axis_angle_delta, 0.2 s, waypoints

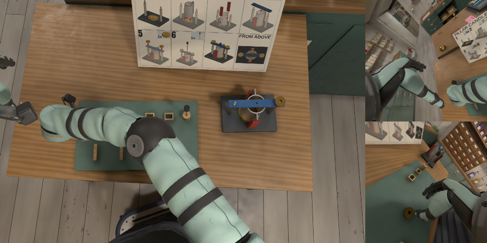R 450 -46 939, -1 -1 -100, -33 -94 1, 40, tips 12 13 104, 20 65 105, 5 65 105. L 467 33 1350, 0 0 -100, -100 0 0, 81, tips 13 10 103, 18 -89 104, 3 -90 105. Base. Camera 226 -174 1829, 21 -7 -98, -32 -95 0

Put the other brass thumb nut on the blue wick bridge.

right position: 0.3 1.8 -3.4; rotation: 0.04 -0.08 1.00 9.0; gripper: 4.0; thumb: 0.0 0.0 0.0; index: 0.0 0.0 0.0; middle: 0.0 0.0 0.0
left position: 0.0 0.0 0.0; rotation: 0.95 0.10 -0.30 0.3
base: 0.1 0.0 0.0
